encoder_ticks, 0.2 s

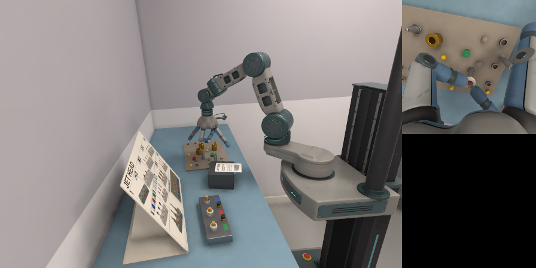R joints 51 -16 14 112 0 52 -93, 457 -337 97, 3 -2 -100, 54 84 0, 13, tips 0 -16 128, 118 0 143, 0 16 127, -115 0 146. Torso joints 593. Base. Camera 521 764 568, -3 -94 -35, -100 5 -6
2630,1868,2211,3325,2048,2635,992,13,0,-16,128,118,0,143,0,16,127,-115,0,146,593,0,0,2048

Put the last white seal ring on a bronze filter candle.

2576,1850,2157,3398,2048,2626,1092,10,0,-14,126,119,0,143,0,14,126,-115,0,145,593,0,0,2048
